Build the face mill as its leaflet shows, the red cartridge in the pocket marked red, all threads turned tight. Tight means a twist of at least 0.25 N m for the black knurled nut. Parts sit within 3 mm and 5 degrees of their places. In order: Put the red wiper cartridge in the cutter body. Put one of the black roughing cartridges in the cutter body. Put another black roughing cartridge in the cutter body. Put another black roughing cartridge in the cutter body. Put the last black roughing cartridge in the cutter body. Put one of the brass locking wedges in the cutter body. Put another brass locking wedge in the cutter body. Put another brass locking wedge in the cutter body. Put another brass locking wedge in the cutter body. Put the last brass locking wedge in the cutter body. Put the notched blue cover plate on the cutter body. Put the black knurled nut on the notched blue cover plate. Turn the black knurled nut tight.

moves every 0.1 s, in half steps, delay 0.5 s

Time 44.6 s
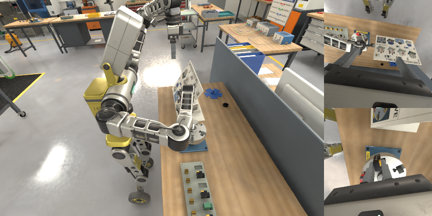C542 R523667408500600501594500535020e505614338 L507573435500600500505500600110e469543491

hold
hold
R499498498
R499486498
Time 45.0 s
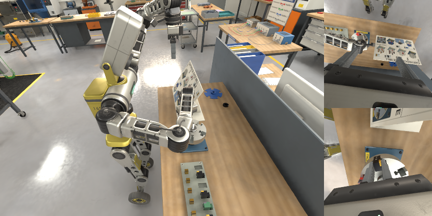C542 R523670408500600501594500535020e504615338 L507573435500600500505500600110e469543491

R500470500
R500446500
R499428498
R502436483500492500500
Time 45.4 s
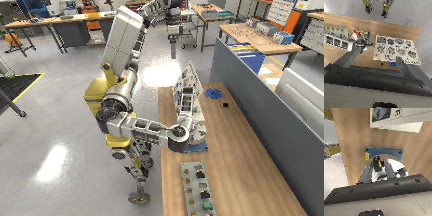C542 R523670408500600501594500535033e505615338 L507573435500600500505500600110e469543491

R505458463500482500500
R510480429500466500500
R513494400500452500500
R515502383498442501500
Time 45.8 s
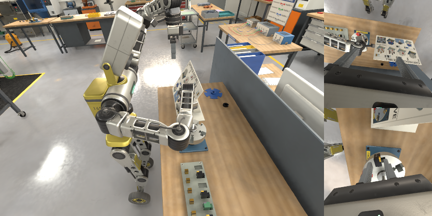C542 R523662408500600501594500535033e505612338 L507573435500600500505500600110e469543491

R515502379498438501500
R516502376499438498500
R516510376499438498500
R516534376498438501500
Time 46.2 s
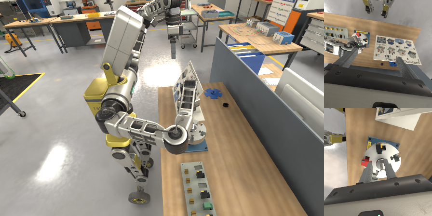C542 R524654397500600501586499551033e502608331 L507573435500600500505500600110e469543491

R517558378498438501500
R516578381500440500500
R515590388499444498500
R510594413499456498500e463518477
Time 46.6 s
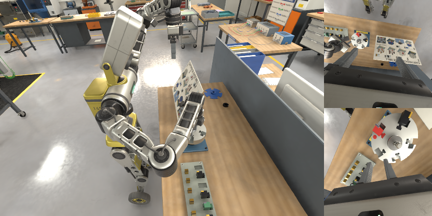C542 R527654375500600501560499580033e491609312 L507573435500600500505500600110e469543491

R507592444497470499500
R505580475
R502564492500496500500
R500540500500498500500
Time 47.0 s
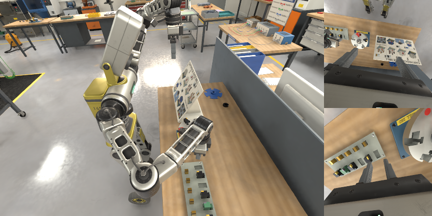C542 R530668345500600501515499599033e477613300 L507573435500600500505500600110e469543491

R500520500
R501506502
hold
R500500500
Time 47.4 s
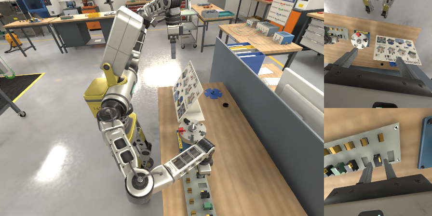C542 R531686335500600500497500600033e471618297 L507573435500600500505500600110e469543491

hold
R500500500500500500467
hold
hold
hold
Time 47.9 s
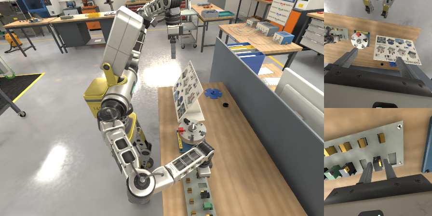C542 R531690335500600500496500600033e472620297 L507573435500600500505500600110e469543491

R500498500
R500488500
R500470500
R500436504500504500500
R501408511500512500500
R505396531500534500500
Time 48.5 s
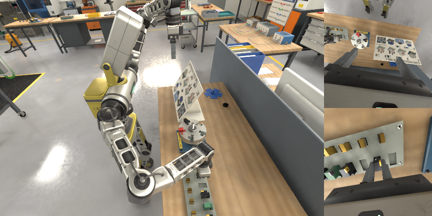C542 R531690335500600500496500600020e472620297 L507573435500600500505500600110e469543491

R508394557500558500500
R511394580500580500500
R513400593500594500500e559464543
R516418598500602500500e563464555
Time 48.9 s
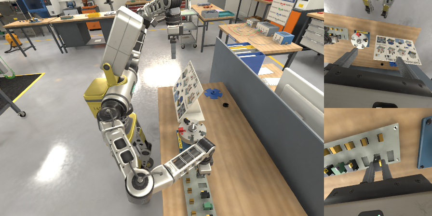C542 R531681335500600500498500600020e471618297 L507573435500600500505500600110e469543491

R516440598500604500500e561470560
R514468599500604500500e555482561
R514488599502604499500e554492567
R514498599502604499500e547492568
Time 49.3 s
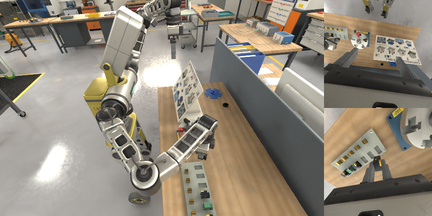C542 R533659348500600500543500590020e478612300 L507573435500600500505500600110e469543491

R514500599502604499500
R514500599500604500500
R515500596500604500500
R512514586500594500500
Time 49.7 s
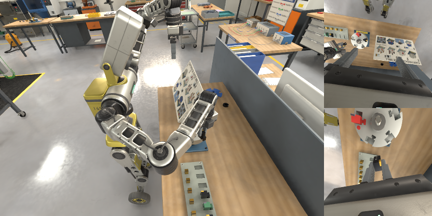C542 R537648369500600500593501536020e491606313 L507573435500600500505500600110e469543491

R510532574499578498500
R507552548499552498500
R503560523502526499500
R501550506502510499500
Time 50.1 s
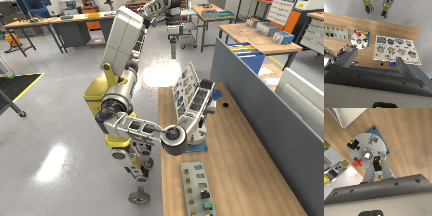C542 R540648390499600500593501462020e501604328 L507573435500600500505500600110e469543491

R500528500
R500510500
hold
hold
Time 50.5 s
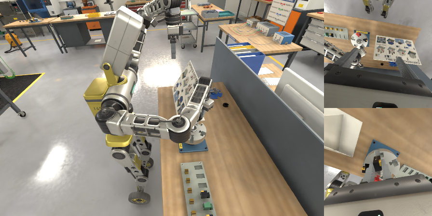C542 R542656404500600499564500423020e506606342 L507573435500600500505500600110e469543491

hold
R500502500
R502508499
R502510499
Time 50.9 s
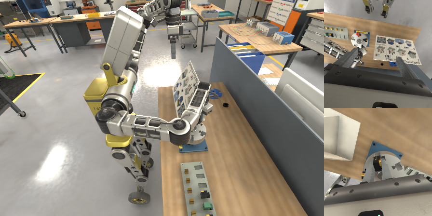C542 R542662404500600500562500422020e506610342 L507573435500600500505500600110e469543491

R500510500
hold
hold
hold
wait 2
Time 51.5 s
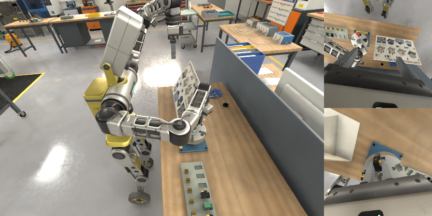C542 R543663404500600500562500422020e506611342 L507573435500600500505500600110e469543491

R500502500
R500508500
R500518500
R500526500
R500522500
R500514500
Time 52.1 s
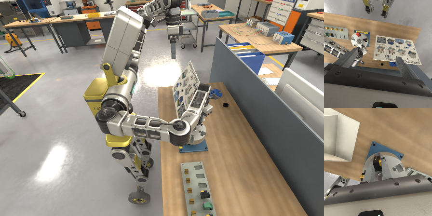C542 R543664404500600500562500422020e506611342 L507573435500600500505500600110e469543491

hold
R500502500502500499513
hold
hold
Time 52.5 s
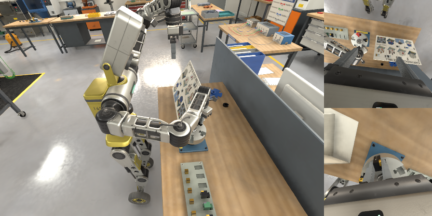C542 R543669404500600500562500422020e506613342 L507573435500600500505500600110e469543491

hold
R500498500
R500486500
R499470498
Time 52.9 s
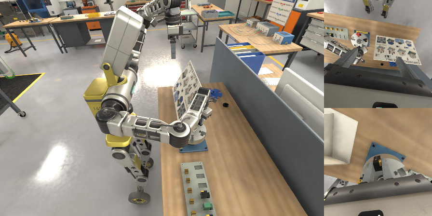C542 R543670404501600501562500422033e506614342 L507573435500600500505500600110e469543491

R498448492500502500500
R497438477498506501500
R496450446500512500500
R492474413500516500500
R488490388500520500500
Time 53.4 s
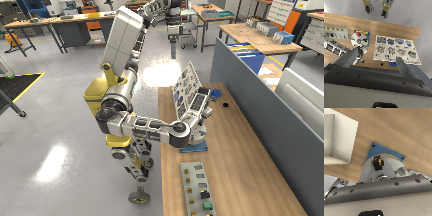C542 R543668404501600501562500422033e506613341 L507573435500600500505500600110e469543491

R488498380499524503500
R487500378499524503500
R487502378500524500500
R488502375500524500500
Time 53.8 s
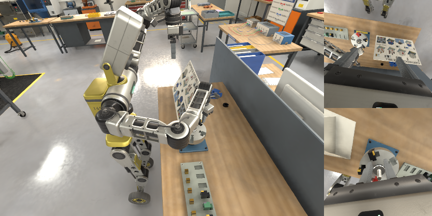C542 R542657396501600501557500418033e504608336 L507573435500600500505500600110e469543491

R488504375498524501500
R489514377499524503500
R489532377501524502500
R489552377500524500500
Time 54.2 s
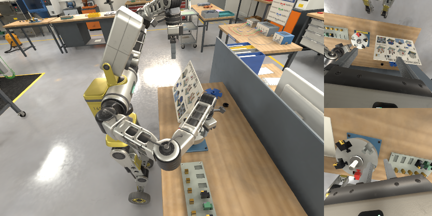C542 R539657371501600500543500410033e495608317 L507573435500600500505500600110e469543491

R487568378498524501500e439514462
R489576386498522501500e446512470
R491578398500520500500e460516480
R493576431499514498500e476518490
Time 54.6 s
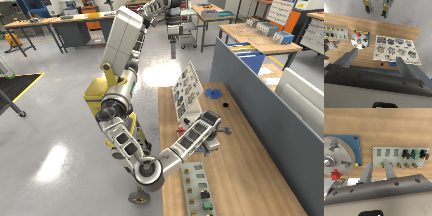C542 R536659344500600501526501403033e480609302 L507573435500600500505500600110e469543491

R495570462499508498500e492516498
R500558487
R501544497
R501526502
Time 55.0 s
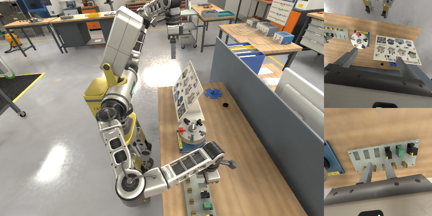C542 R533673319500600501509501400033e467613294 L507573435500600500505500600110e469543491

R500512500
R500504500
hold
hold
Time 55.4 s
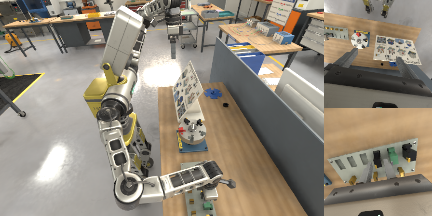C542 R532687312500600500504500400033e464616293 L507573435500600500505500600110e469543491

R500500500500500500467
hold
hold
hold
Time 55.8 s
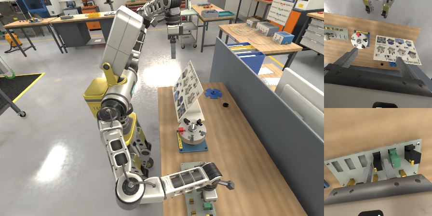C542 R532690312500600500504500400033e465617293 L507573435500600500505500600110e469543491

R500498500
R500486500
R500470500
R500438504500498500500
R499410514500492500500
R497394542500478500500
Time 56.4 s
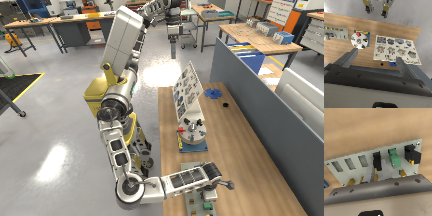C542 R532690312500600500504500400020e465617293 L507573435500600500505500600110e469543491

R493394572500460500500
R492406600500444500500
R490422617498434501500e545476521
R487450625499430503500e556482529
